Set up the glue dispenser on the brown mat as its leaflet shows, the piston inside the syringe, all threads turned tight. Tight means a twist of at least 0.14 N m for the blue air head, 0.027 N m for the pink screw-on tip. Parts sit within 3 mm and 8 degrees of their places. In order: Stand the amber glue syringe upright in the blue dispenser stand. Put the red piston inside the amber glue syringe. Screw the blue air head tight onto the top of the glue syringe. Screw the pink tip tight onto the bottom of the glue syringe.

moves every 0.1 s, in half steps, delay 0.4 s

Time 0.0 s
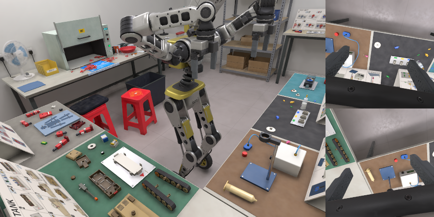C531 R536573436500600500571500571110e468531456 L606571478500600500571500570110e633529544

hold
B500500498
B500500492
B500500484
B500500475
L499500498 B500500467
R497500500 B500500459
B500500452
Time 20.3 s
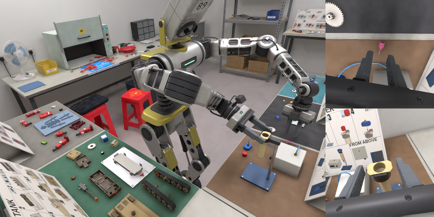C531 R584617387570537438434499425060e510557372 L636655432486598490558500418026e622569499

R497538549498454544500e483464504
R510556543497444555500e483468504
R516562541496442558500e489488499
R517564538498440557500e496502498
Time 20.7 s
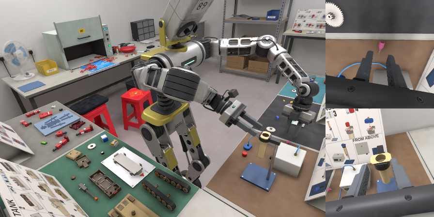C531 R577614394571540442438496422042e509554372 L636655432486598490558500418026e622569499

R514564538498440557500e515498508
R511562538496440558500e535492520
R510560536496440558500
R506558532497442555500
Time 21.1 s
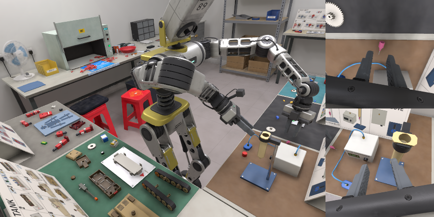C531 R578624404568565467476478405042e506548372 L636654433486598490558500418026e622569499

R503556526497444552500
R501554523497446549500
R497550518499450545500
R496538514500462534500
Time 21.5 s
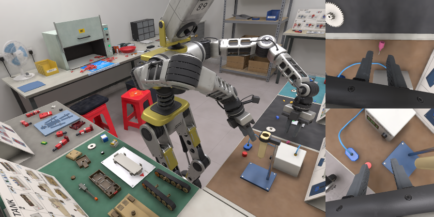C531 R581638411543590491529477407042e513547377 L636655432486598490558500418026e622569499

R496522508500478521500
R497508503499490508500
R497502500500498503500
R499500498
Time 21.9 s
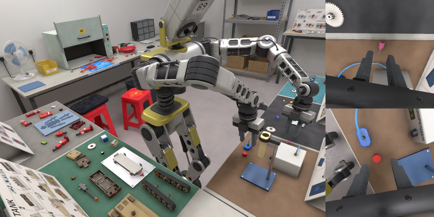C531 R581649416510600500567493427042e526554384 L636655432486598490558500418026e622569499

hold
hold
R499512498
R499528496
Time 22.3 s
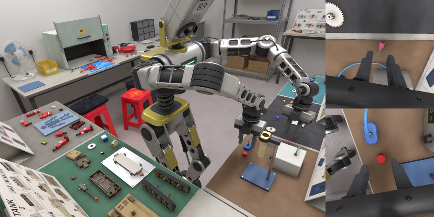C531 R581652417500600500575500434042e529558386 L636655432486598490558500418026e622569499

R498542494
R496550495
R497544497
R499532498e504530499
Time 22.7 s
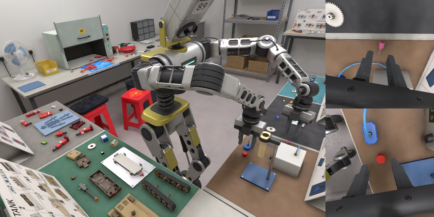C531 R581654417500600500575500434042e529558386 L636655433486598490558500418026e622569499

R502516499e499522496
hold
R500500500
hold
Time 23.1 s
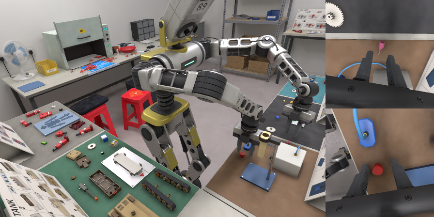C531 R580663416500600500575500434042e531565386 L636655432486598490558500418026e622569499

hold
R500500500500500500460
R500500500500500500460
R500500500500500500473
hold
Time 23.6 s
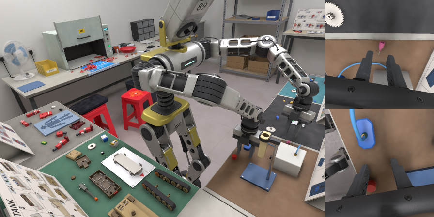C531 R580665416500600500575500434042e531567385 L636655432486598490558500418026e622569499

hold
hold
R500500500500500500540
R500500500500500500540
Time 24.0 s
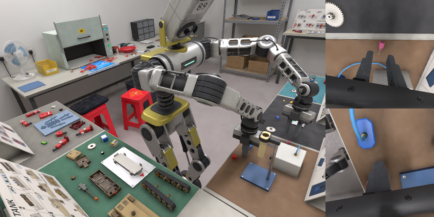C531 R580665416500600500575500434000e531567385 L636655432486598490558500418026e622569499

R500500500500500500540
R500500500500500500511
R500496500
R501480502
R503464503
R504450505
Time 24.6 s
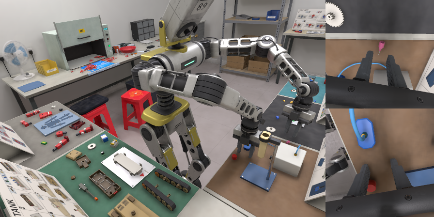C531 R580665416500600500575500434040e531567385 L636655432486598490558500418026e622569499

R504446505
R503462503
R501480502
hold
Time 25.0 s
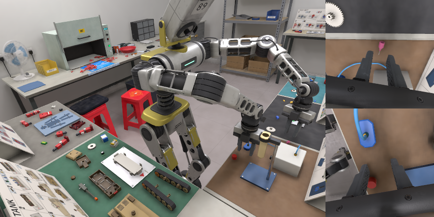C531 R581661416500600500575500434042e530565385 L636655432486598490558500418026e622569499

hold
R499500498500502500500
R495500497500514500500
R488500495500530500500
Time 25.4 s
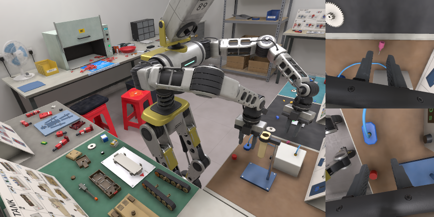C531 R581653417500600500575500434042e529560384 L636655432486598490558500418026e622569499

R478500492500554500500
R470500489500576500500e486478493
R466500487500588500500e485472494
R463500487500590500500e479492484
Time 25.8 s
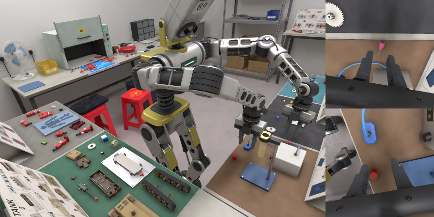C531 R581652417500600500572500431042e528560384 L636655432486598490558500418026e622569499

R468500487500578500500e474500478
R477500491501562502500
R485500494501538502500
R493500498500520500500
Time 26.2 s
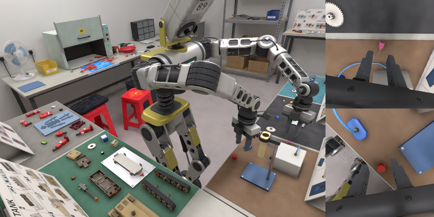C531 R575652415500600500529500404042e525555383 L636655432486598490558500418026e622569499

R497500500
hold
hold
hold
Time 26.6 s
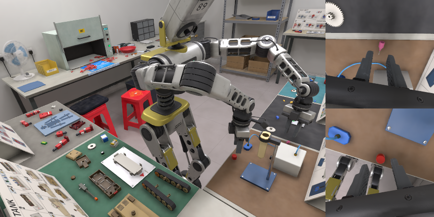C531 R569652413500600500484500401042e521555379 L636655432486598490558500418026e622569499

R497520500e499520493
R496538501e501542489
R494550502e502548490
R496548501e502546493
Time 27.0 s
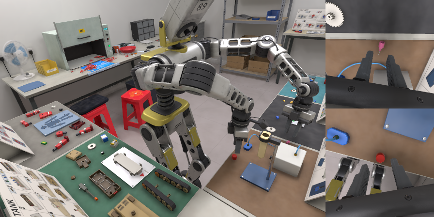C531 R569652413500600500480500402042e521554379 L636655432486598490558500418026e622569499

R497538500e502540496
R499524498e500526497
R500512500e497512497
Re499506498
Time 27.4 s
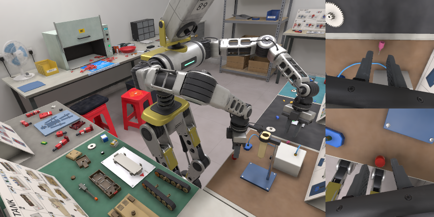C531 R568660413500600500480500402042e521561378 L636655432486598490558500418026e622569499

hold
hold
hold
R500500500500500500460
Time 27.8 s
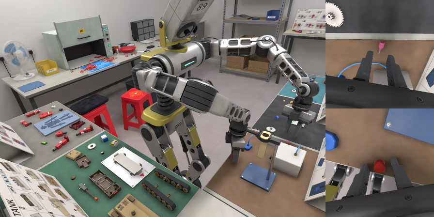C531 R568665413500600500480500402042e521567377 L636655432486598490558500418026e622569499

R500500500500500500460
R500500500500500500476
hold
hold
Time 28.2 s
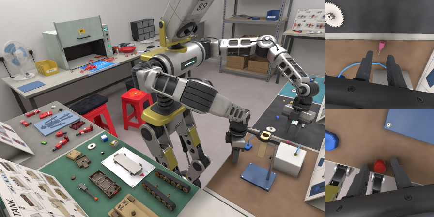C531 R568665413500600500480500402039e521568377 L636655433486598490558500418026e622569499

hold
R500480500
R500458500
R503426495
R507404489
R507388484
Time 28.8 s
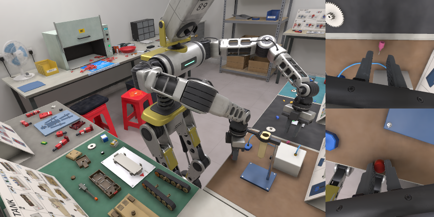C531 R568665413500600500480500402019e521568377 L636655432486598490558500418026e622569499

R503386479
R492392481
R486402480e458448496
R509412461
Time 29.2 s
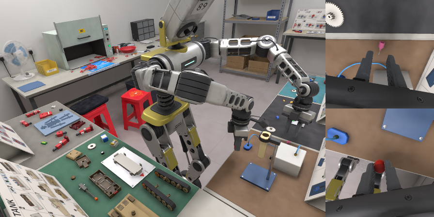C531 R569647411501600500480500402019e517559375 L636655432486598490558500418026e622569499

R541418440
R557424428
R560432428
R550460442
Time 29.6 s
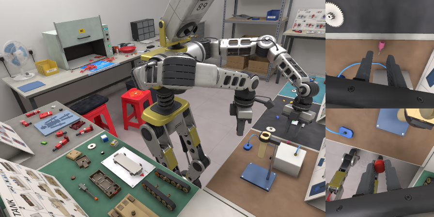C531 R567625406501600500480500402019e508548374 L636655432486598490558500418026e622569499

R536490459
R519508479
R506512492
hold
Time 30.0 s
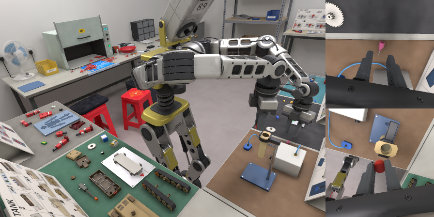C531 R579609392500600501480501402019e508544375 L636655433486598490558500418026e622569499

R500504500
hold
hold
R498504501
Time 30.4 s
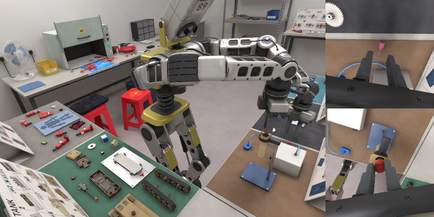C531 R583610388500600500480500402019e512546376 L636655432486598490558500418026e622569499

R498508501
R498510501
R498510501
R498512501
R498512501
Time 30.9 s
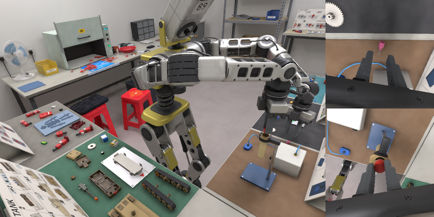C531 R582611388500600500480500402019e512546376 L636655432486598490558500418026e622569499

R500510500
R500508500
R500510500
hold
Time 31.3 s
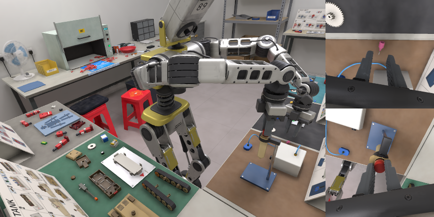C531 R582613388500600500480500402019e512547376 L636655432486598490558500418026e622569499

hold
hold
R500500500500500500513
hold
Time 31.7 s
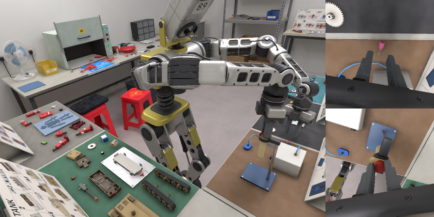C531 R582615388500600500480500402019e512548375 L636655432486598490558500418026e622569499

hold
hold
R500494500
R500476503
R497472521500492500520
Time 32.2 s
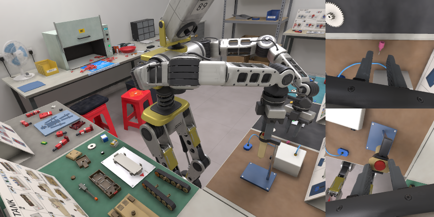C531 R582615388500600500480500402032e512548375 L636655432486598490558500418026e622569499

R492492559500478500500
R489516596500468500500e517490514
R488530612500462500500e528492521
R486538617500458500500
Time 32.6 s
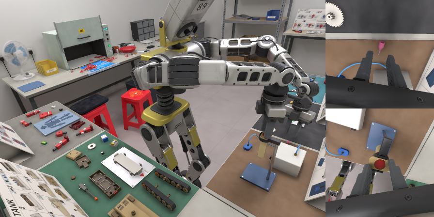C531 R582613388500600500480500402032e512548376 L636655432486598490558500418026e622569499

R489546617500456500500
R495558609500454500500
R508576593500450500500
R523592567501450502500
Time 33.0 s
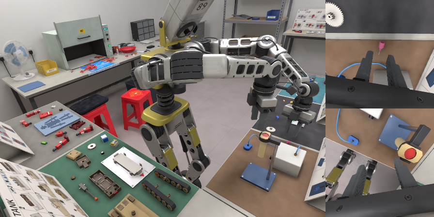C531 R580615406500600500501500400052e515545378 L636655433486598490558500418026e622569499

R540604529501452502500
R547602500502458499500
R541586486502466499500
R531562487500476497500
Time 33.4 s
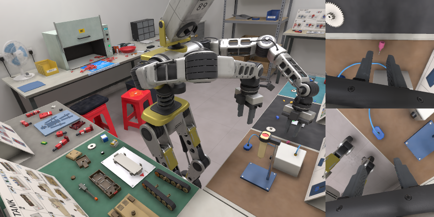C531 R579628429500600499536499407052e526550386 L636655433486598490558500418026e622569499

R519536489499488498500
R510516494500494500500
R505506496
hold
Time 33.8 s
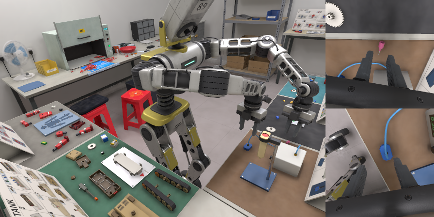C531 R588648432499600500563501422052e536565391 L636655432486598490558500418026e622569499

hold
R495518494
R490538488
R490548488
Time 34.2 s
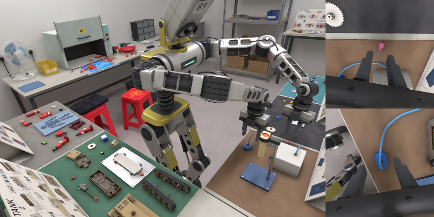C531 R591654431499600500568501427052e537569392 L636655432486598490558500418026e622569499

R494546492
R497536497e505516506
R500524500
R500512500
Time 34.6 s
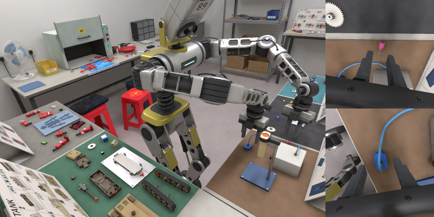C531 R589658430499600500568500427052e537572392 L636655433486598490558500418026e622569499

hold
hold
R500500500500500500460
R500500500500500500460
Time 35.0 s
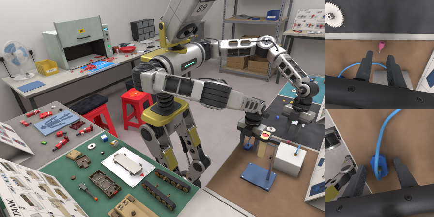C531 R589666429499600500568500427052e537576392 L636655433486598490558500418026e622570499

R500500500500500500460
R500500500500500500473
hold
hold
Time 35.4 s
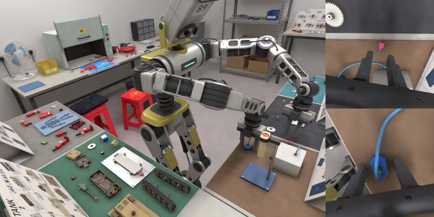C531 R589666429500600500568500427050e537576392 L636655432486598490558500418026e622570499

R500480500
R502458499500498500500
R500426497499490498500
R499404496500476500500
R499388490500456500500
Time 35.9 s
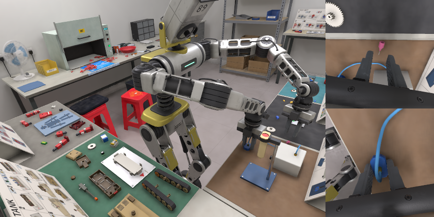C531 R588666429499600500568500427027e537576392 L636655432486598490558500418026e622570499

R498382486501440502500
R497380484501430502500
R496382480500426500500
R494388465500420500500
